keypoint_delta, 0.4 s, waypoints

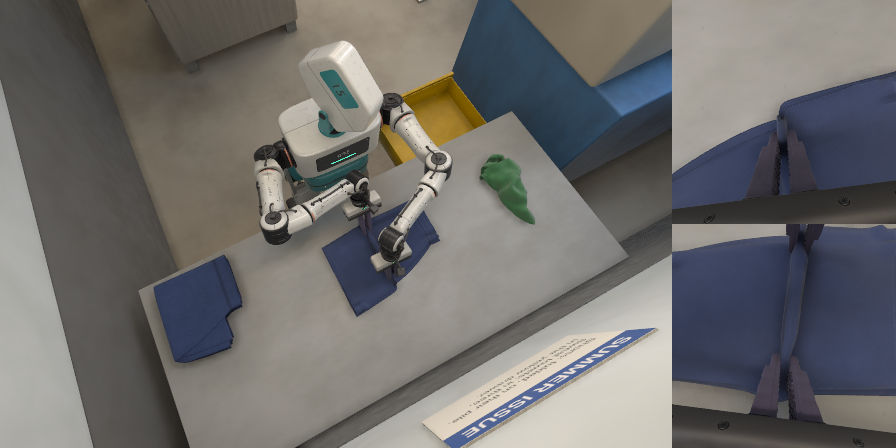R 85 1331 443, 17 93 -33, -90 0 -44, 11. L 168 1332 272, 11 97 -23, -90 0 -44, 10. Base. Camera 2154, -2 94 33, 100 2 0

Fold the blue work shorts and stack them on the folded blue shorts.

R500467500495501497505501502 L500468499504501503496501499 B500500500
